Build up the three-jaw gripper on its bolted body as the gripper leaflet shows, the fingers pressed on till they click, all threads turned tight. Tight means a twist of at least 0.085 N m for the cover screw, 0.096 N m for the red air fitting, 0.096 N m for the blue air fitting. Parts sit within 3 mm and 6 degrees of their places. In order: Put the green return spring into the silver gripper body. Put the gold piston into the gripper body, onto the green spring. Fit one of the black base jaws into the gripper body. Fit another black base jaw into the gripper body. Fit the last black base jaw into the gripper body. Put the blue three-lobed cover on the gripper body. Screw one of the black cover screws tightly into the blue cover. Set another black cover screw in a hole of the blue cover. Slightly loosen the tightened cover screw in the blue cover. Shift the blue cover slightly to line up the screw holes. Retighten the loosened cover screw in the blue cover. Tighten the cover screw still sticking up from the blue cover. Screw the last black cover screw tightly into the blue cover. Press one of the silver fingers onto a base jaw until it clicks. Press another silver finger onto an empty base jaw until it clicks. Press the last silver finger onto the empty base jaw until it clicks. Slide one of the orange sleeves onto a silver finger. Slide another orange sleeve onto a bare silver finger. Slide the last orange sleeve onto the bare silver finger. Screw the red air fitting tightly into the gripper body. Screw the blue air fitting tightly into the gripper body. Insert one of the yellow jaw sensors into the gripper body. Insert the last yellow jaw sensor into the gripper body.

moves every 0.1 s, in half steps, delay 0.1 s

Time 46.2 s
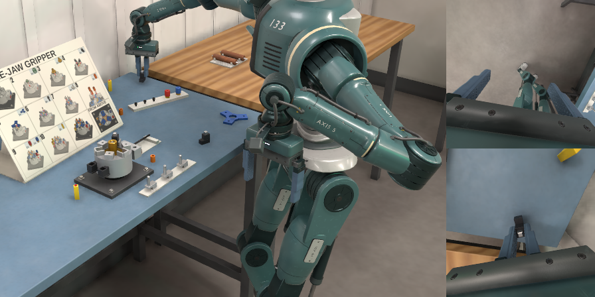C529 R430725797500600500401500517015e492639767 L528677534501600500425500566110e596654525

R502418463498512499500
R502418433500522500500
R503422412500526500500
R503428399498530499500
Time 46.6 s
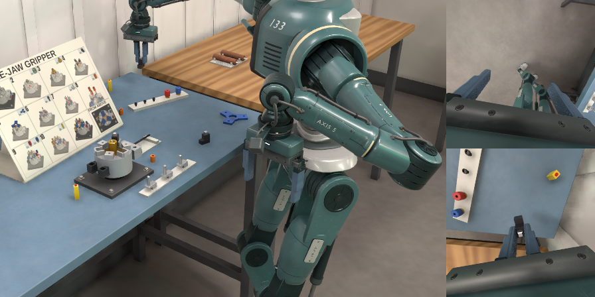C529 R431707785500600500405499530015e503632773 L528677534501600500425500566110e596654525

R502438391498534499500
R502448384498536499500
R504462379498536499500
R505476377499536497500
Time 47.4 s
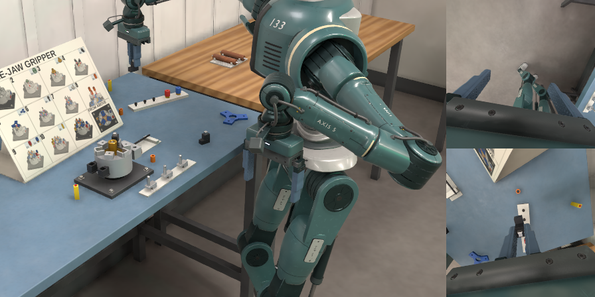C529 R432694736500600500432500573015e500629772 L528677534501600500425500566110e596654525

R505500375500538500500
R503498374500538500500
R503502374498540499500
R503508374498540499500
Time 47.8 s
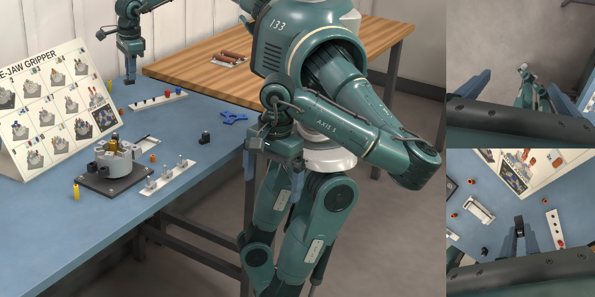C529 R433694709500600501455499590015e487625763 L528677534501600500425500566110e596654525

R504514379500538500500e434488428
R503520387499534502500e441490427
R502524403497530501500e451498432
R503526425498524499500
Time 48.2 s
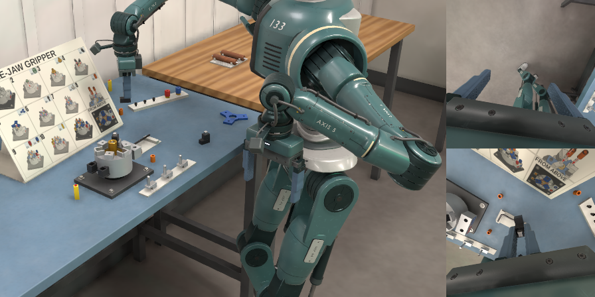C529 R434699681500600501484499599015e470623744 L528677534501600500425500566110e596654525

R501520449500518500500
R500512470500510500500
R500504487
R501500496
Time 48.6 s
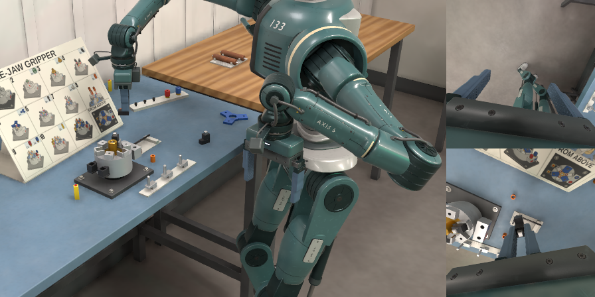C529 R434702673500600501492499600015e466624738 L528677534501600500425500566110e596654525

R500498500499500502500
hold
hold
R500500500
B500504497
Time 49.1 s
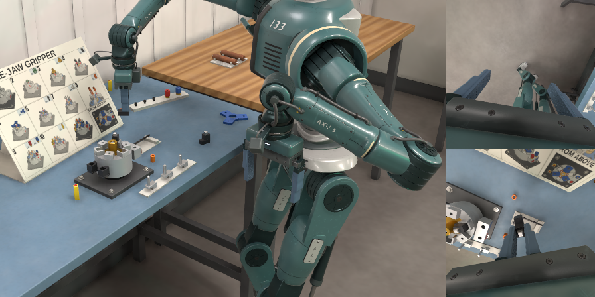C529 R434702673500600500492500600015e466624738 L528677534501600500425500566110e596654525

B500510490
B500517484
B501523478
B501528474
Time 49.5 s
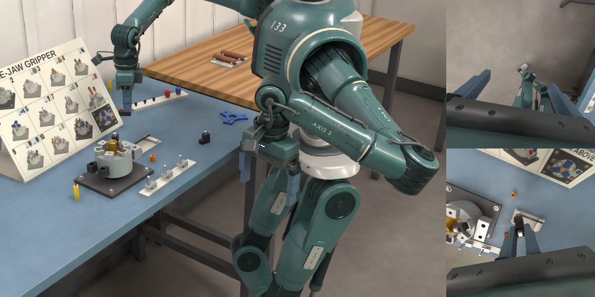C529 R437702672500600500497500600015e472624736 L525677529501600500428500569110e592654517

B501531470
B501533468
B501533468
B501532470
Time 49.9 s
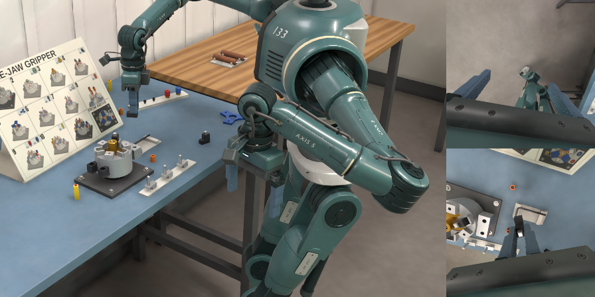C529 R441702670500600500505500600015e480624731 L517677520501600500434500575110e584654505

B501529473
B501524477
B501519481
B501512487
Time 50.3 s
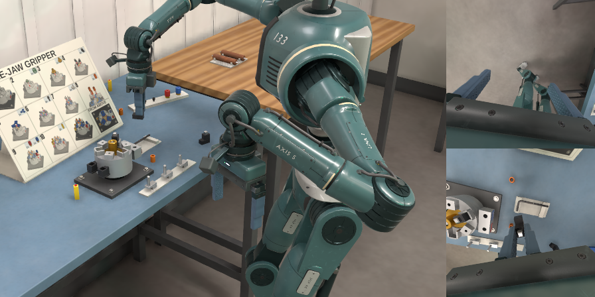C529 R445702668500600500513500599015e490624725 L509677512501600500440500580110e574654491

B500506494
hold
hold
hold
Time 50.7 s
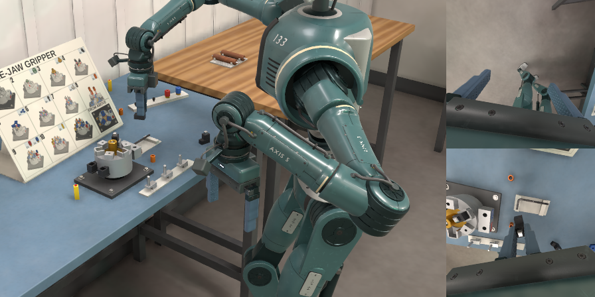C529 R446702667500600500515500599015e492624723 L507677511501600500441500581110e571654487

hold
hold
R499494491500502500500
R496488480500506500500
R492478461500512500500
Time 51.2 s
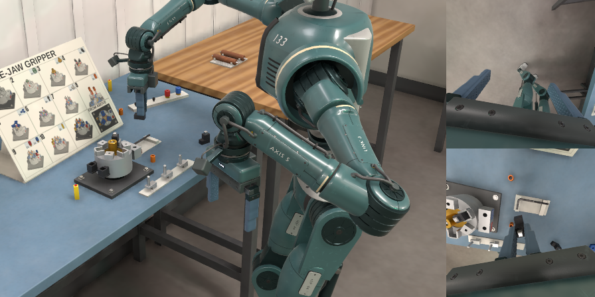C529 R446701666500600500516500599015e491624722 L507677511501600500441500581110e571654487

R488474443500518500500
R483476420500526500500
R481482402500530500500
R479490395500532500500
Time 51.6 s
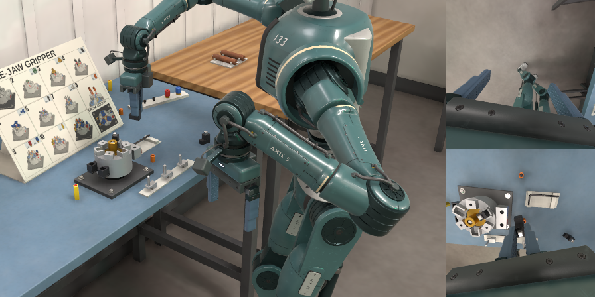C529 R444697655500600500529500596015e486622714 L507677511501600500441500581110e571654487

R480498398500532500500
R483502409498528499500
R487506428497524501500e480504436
R492512457499514502500e489500458
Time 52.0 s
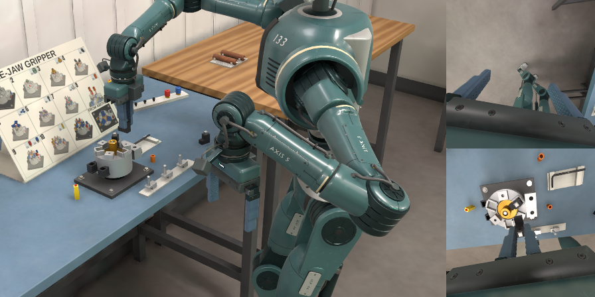C529 R440696633501600501550499587015e477623696 L507677510501600500441500581110e571654487

R496514482499506502500
R498510495
hold
hold
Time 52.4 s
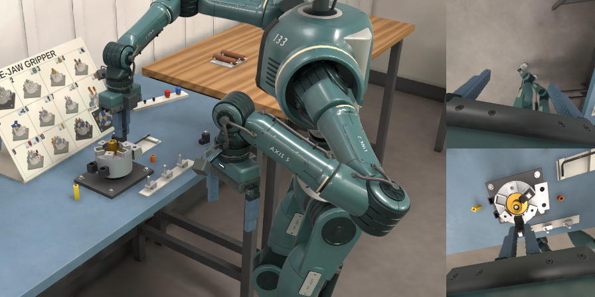C529 R438698627500600500556500583015e476624690 L507677511501600500441500581110e571654487

hold
hold
R500500500501500498500
R501504498
R501508496
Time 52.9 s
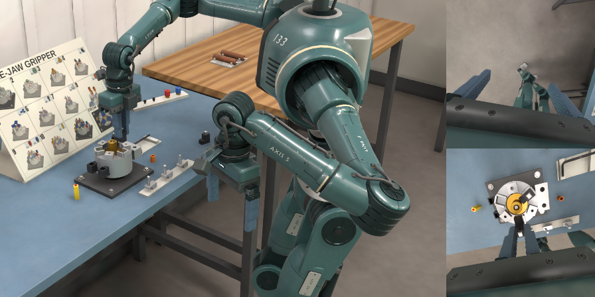C529 R438699627500600500556500583015e476624690 L507677511501600500441500581110e571654487

R501510498
R501510498
R500510500
R500510500
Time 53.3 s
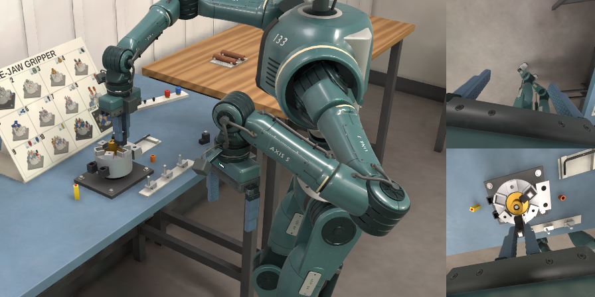C529 R439701626500600500556500583015e475625689 L507677511501600500441500581110e571654487

R500510500
R499510502
R499510502
R499510502
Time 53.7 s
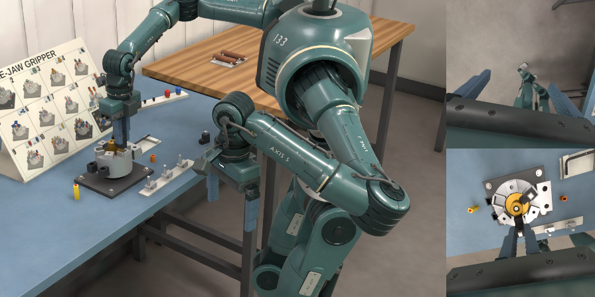C529 R438703627500600500556500583015e475626689 L507677511501600500441500581110e571654487

R499510502
R500510500
R500510500
R500510500
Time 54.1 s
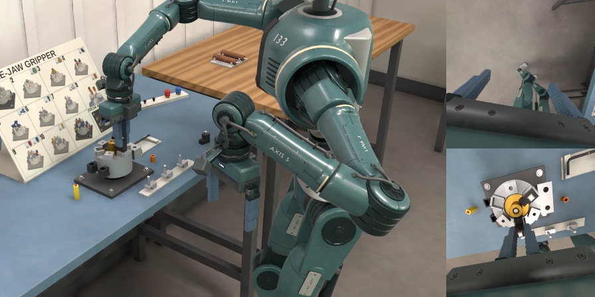C529 R438706627500600500556500583015e475627689 L507677511501600500441500581110e571654487

R500510500
R500512500
R500512500
R500510500
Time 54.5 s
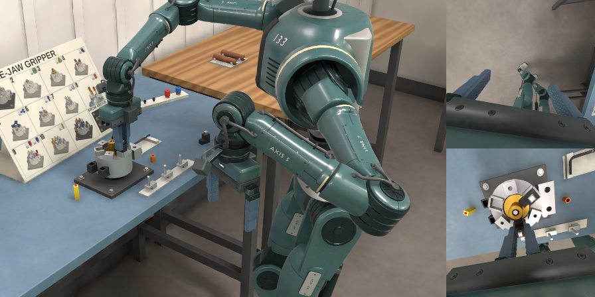C529 R438708627500600500556500583015e475629688 L507677511501600500441500581110e571654487

R500508500
hold
hold
R500500500
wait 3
R500500500500500500510
R500500500500500500507
hold
hold
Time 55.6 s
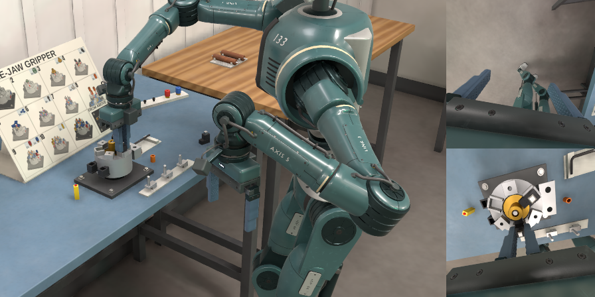C529 R438709627500600500556500583015e475629688 L507677511501600500441500581110e571654487

hold
hold
hold
R500494500
R500484500
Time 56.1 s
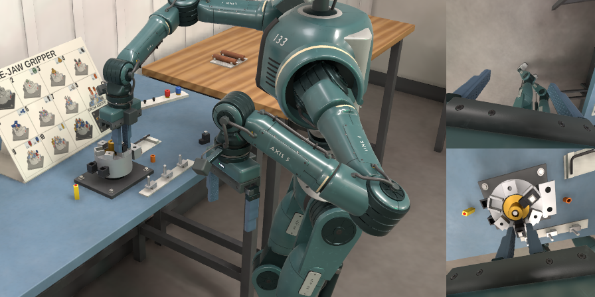C529 R438709627500600500556500583022e475629688 L507677511501600500441500581110e571654487

R499462502
R502442505500498500500
R526446528500482500500
R556464559500464500500
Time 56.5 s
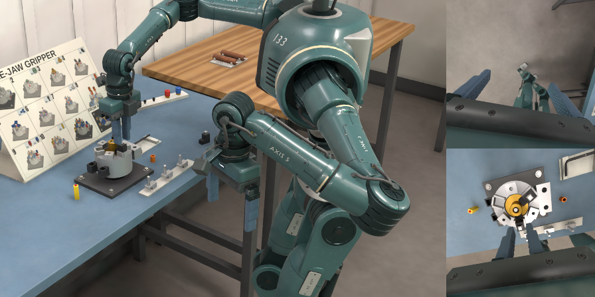C529 R439699628500600500554500584022e476624693 L507677510501600500441500581110e571654487

R573482582500452500500
R579492591501446498500
R582498592501446498500
R583504590500446500500
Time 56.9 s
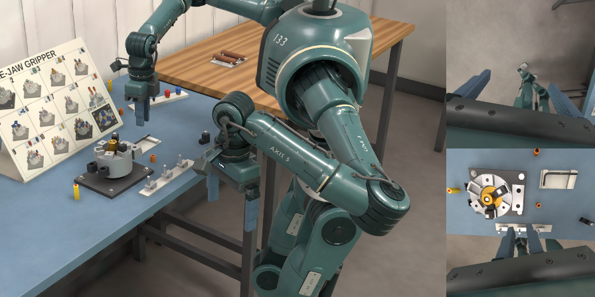C529 R455696646500600500521500598022e486621715 L507677511501600500441500581110e571654487

R581514590500446500500e569504589
R579526589501446498500e575508583
R579536589503448499500
R578540586503450499500
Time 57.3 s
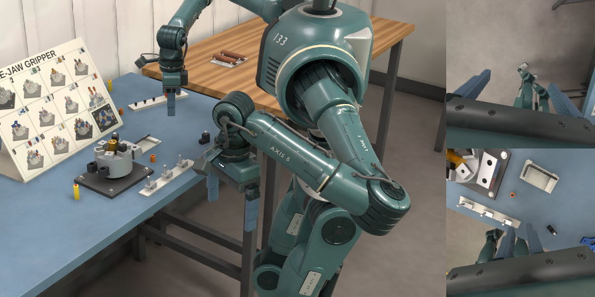C529 R472699665500600500481500598022e503623734 L507677511501600500441500581110e571655487

R575542583501450498500
R571544577501454498500
R560546565500462500500
R546544550500470500500
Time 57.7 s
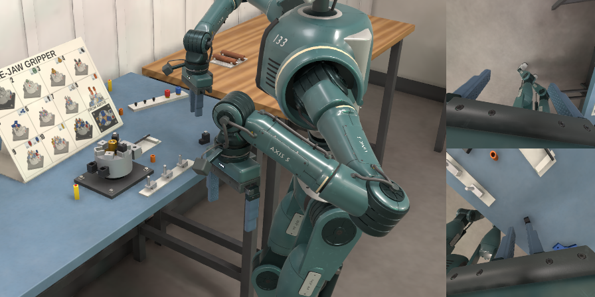C529 R488709683500600500447500585022e524630746 L507677511501600500441500581110e571655487

R527536531503482499500
R511528512503492499500
R501518503
hold
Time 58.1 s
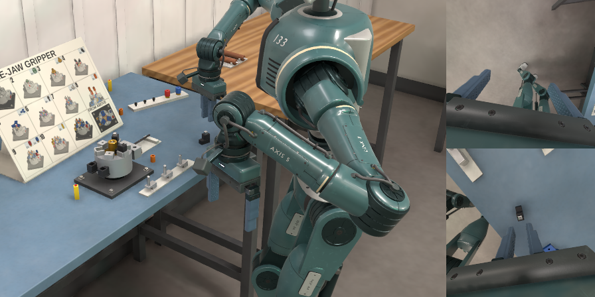C529 R493716688500600500437500578022e529633748 L507677511501600500441500581110e571655487

hold
R496510499500500500506
R494524498e491512497 Le502500501
R495546496500498500500e483522494
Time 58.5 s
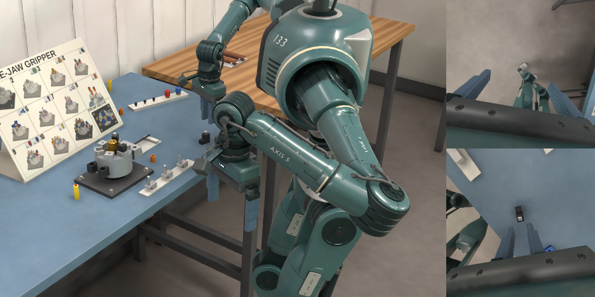C529 R493718688500600501437500578028e527634747 L507677511501600500441500581110e571655487

R495562496
R495552496
R498532499
R502514501
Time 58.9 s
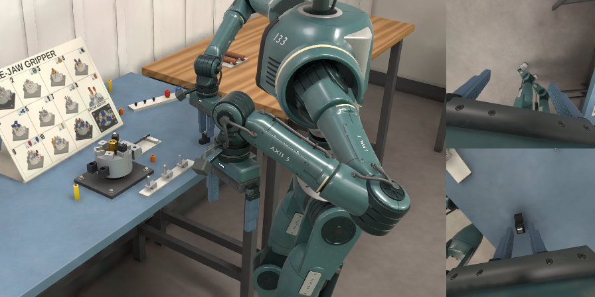C529 R492728687501600500437500578028e523637746 L507677511501600500441500581110e571654487

R500504500
hold
R500500500
R500500500500500500481
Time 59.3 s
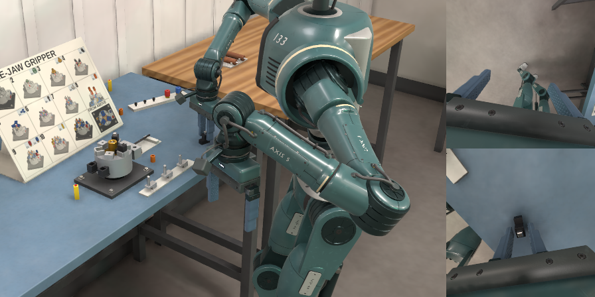C529 R492730687500600500437500578028e522638745 L507677511501600500441500581110e571654487

hold
hold
hold
hold
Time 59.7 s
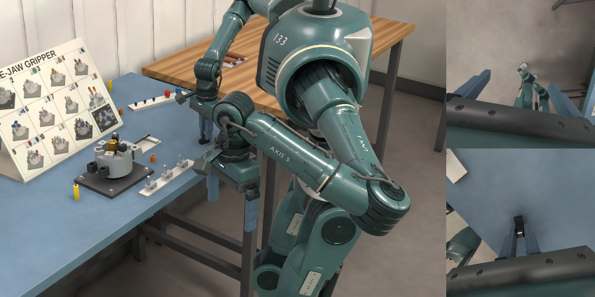C529 R492730687500600500437500578015e522638745 L507677511501600500441500581110e571654487

hold
R500490500
R500476500500500500504
R500452500499498502500
R496432494499494502500
